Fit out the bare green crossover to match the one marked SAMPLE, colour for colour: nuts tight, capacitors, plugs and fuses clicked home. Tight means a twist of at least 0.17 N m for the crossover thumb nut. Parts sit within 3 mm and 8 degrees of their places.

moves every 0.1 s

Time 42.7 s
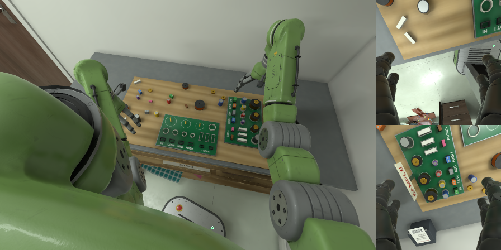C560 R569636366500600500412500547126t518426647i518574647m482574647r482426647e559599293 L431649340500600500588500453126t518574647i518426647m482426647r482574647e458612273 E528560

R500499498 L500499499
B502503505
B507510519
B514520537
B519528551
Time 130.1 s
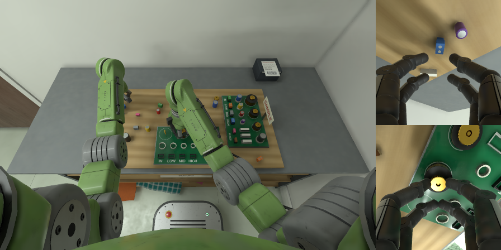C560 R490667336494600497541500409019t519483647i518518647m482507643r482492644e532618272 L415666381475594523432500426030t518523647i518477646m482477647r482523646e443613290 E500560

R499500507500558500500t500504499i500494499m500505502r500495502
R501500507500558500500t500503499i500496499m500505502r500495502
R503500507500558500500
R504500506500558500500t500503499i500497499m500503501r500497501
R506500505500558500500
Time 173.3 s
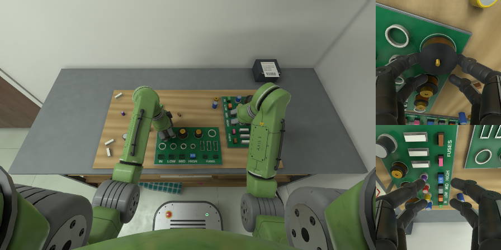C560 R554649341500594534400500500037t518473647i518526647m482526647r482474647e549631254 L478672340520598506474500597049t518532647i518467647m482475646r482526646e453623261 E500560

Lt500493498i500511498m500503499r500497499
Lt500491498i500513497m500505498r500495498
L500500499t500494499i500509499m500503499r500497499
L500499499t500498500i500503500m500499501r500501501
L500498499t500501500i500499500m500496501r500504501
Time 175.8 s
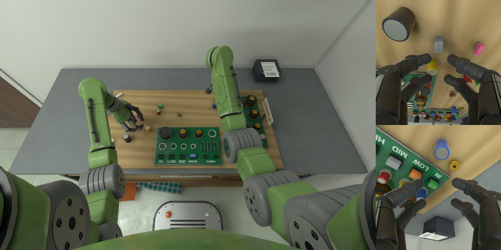C560 R543660387528594519440501580041t518471647i518528647m482528647r482472647e539617300 L442668347534594504489500599022t518520645i518482645m482483645r482517645e442621271 E500560

R493527522502514500500 L500500499
R497525511502507501500 L501499498500500500500
R500517503501503501500
R501508500
L501498499
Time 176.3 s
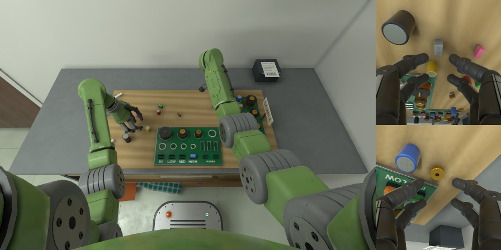C560 R541671394530594515453501588041t518471647i518528647m482528647r482472647e537612308 L442668346534594504489500599029t518523646i518478646m482478646r482523646e442621270 E500560

hold
hold
hold
hold
R501499498 L502499499
hold
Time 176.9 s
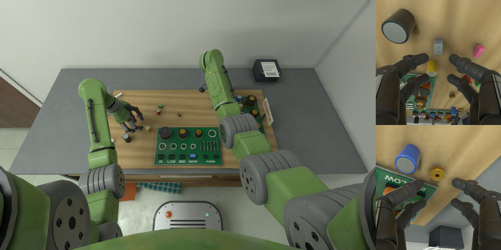C560 R541671393530594516452500588041t518471647i518528647m482528647r482472647e537613307 L442668347534594504489500599029t518523646i518478646m482478646r482523646e442621270 E500560

hold
R501499499
hold
L500501500t500498500i500502500m500502500r500498500
L500507499500501500500t500496500i500504500m500504500r500496500
L500513499500502500500t500496500r500496500
L500512498t500496500i500504500m500504500r500496500
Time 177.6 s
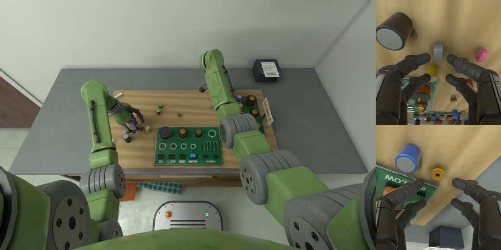C560 R541671393530594516452500588041t518471647i518528647m482528647r482472647e537613307 L442672347534594503490500600022t518519646i518481646m482481646r482519646e442622271 E500560

L500508499501501500500t500496500i500504500m500504500r500496500
Lt500496500i500504500m500504500r500496500
L501500499t500496500i500504500m500504500r500496500
Lt500496500i500504500m500504500r500496500
Lt500496500i500504500m500504500r500496500
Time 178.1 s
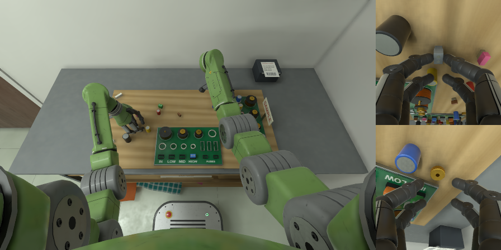C560 R541671393530594516452500588041t518471647i518528647m482528647r482472647e537613307 L442673347534594504491499600012t518513647i518486647m482486646r482514646e442623270 E500560

Lt500501500i500499500m500504500r500495500
Li500499500m500504500r500495500
Lm500504500r500495500
Lm500504500r500495500
Lm500504500r500495500
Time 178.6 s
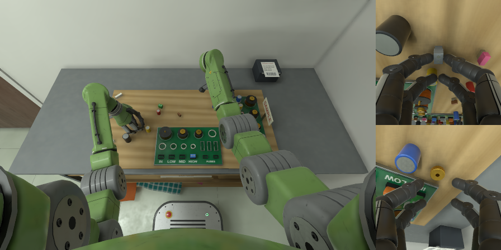C560 R541671393530594516452501588041t518471647i518528647m482528647r482472647e537613307 L442673347534594504491499600014t518515646i518485647m482492646r482507647e442623270 E500560

L500497499m500505500
L501493499t500488495i500518492m500516491r500484491
L505486496t500498500i500502500m500503500r500498500
L512479491t500499500i500502500m500504499r500496499
L527479482500501500500t500499500i500502500m500510496r500489496
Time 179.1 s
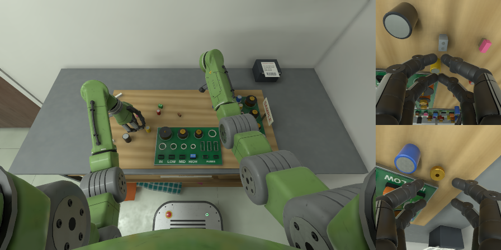C560 R541671393530594516452501588041t518471647i518528647m482528647r482472647e537613307 L446666344534594504491499600005t518511646i518490645m482493647r482506647e443621268 E500560

L541482473499503500500t500495498i500507497m500513494r500486494
L549487468499503500500t500498501i500502501m500502499r500498499
L550491467499503500500t500499502i500500503m500502500
L550495467499503499500t500499502
L550498468t500496500i500503500
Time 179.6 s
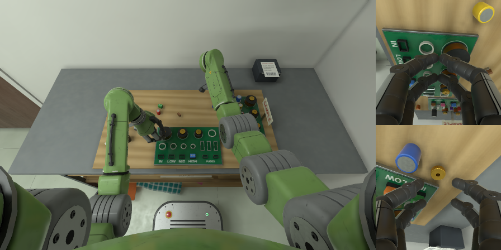C560 R541671394530594516452501588041t518471647i518528647m482528647r482472647e537612308 L472661327533594502496499600000t518508647i518493647m482493648r482506647e450620253 E500560

L548501469500502499500t500492497i500511495m500514494r500486494
L545503470500503499500t500481489i500528483m500531481r500470482
L541505473499503499500t500477486i500533478m500535476r500465476
L536507477499502499500t500485491i500523486m500526484r500475484
L527510482t500493496i500513493m500515492r500485492
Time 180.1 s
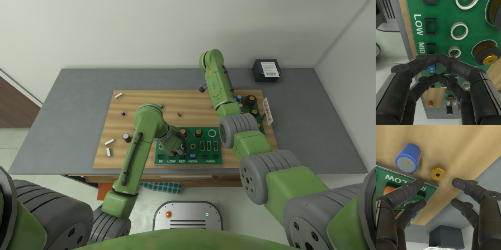C560 R541671394530594516452501588041t518471647i518528647m482528647r482472647e537612308 L494664313533594501500499600000t518505646i518495646m482495647r482505647e449622242 E500560

L518512487500501499500t500500499i500503498m500505497r500496497
L509508493t500500499i500502499m500504497
L503504498t500500499i500502499r500496497
Li500502499m500504498
Lr500496498
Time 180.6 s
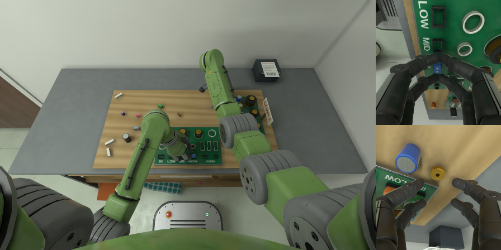C560 R541671394530594516452500588041t518471647i518528647m482528647r482472647e537612308 L497667311534594500500500600000t518508645i518494646m482494646r482506646e448623240 E500560

Lt500498499m500504498
hold
R500500499t500503500i500497500m500497500r500503500
R500506498t500505500i500495500m500495500r500505500 Li500503499
R500512498t500505500i500495500m500495500r500505500
R500512498t500505500i500495500m500495500r500505500 Lt500500501i500500501m500499500r500501500
R499507499t500505500i500495500m500495500r500505500 Lr500501501
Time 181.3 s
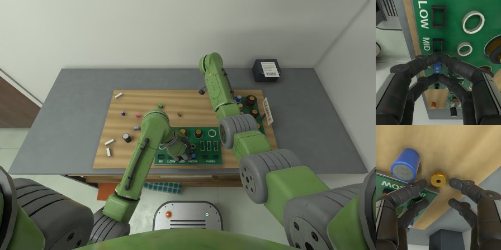C560 R541675393530594516452501588030t518477647i518523647m482523647r482477647e537613308 L497667311534594500500500600000t518508646i518494646m482493646r482507646e448623240 E500560

R500503499t500505500i500495500m500495500r500505500 Lt500499501
Rt500505500i500495500m500495500r500505500 Lt500497500
Rt500505500i500495500m500495500r500505500 Lt500490494i500516491m500514492r500486491
Rt500505500i500495500m500495500r500505500 Lt500478486i500533478m500531479r500469478
Rt500499500i500499500m500495500r500505500 Lt500476483i500536473m500534475r500466474
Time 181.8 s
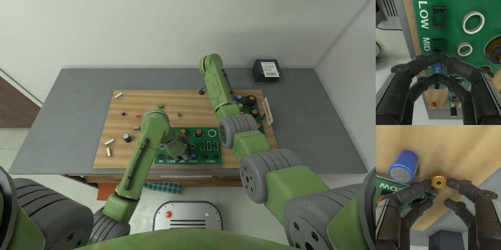C560 R541676394530594516452500588021t518483647i518520647m482516647r482484647e537613308 L497667311534594500500499600000t518506645i518496645m482495644r482505645e449623241 E500560

Rt500499500m500495500r500505500 Lt500483490i500527483m500525485r500476485
Rm500495500r500505500 Lt500491495i500517491m500515492r500485492
Rm500495500r500505500 Lt500498498i500507496m500505497r500495497
Rm500495500r500506500 Lt500502500i500501499m500499500r500501500
Rm500495500r500506500 Lm500499500r500501500
